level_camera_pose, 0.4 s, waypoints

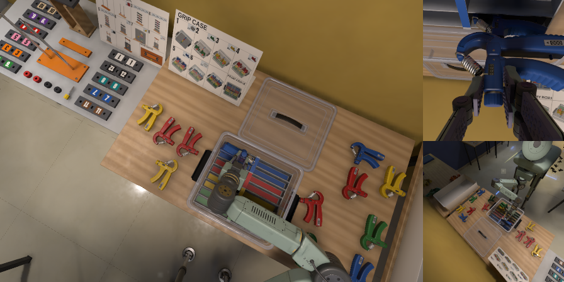R 115 884 151, 36 71 60, -89 7 45, 22. Base. Camera 1090, 0 97 24, 100 0 0
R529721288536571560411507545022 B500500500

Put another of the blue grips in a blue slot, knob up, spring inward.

R529740288536571561411507545013 B501500500
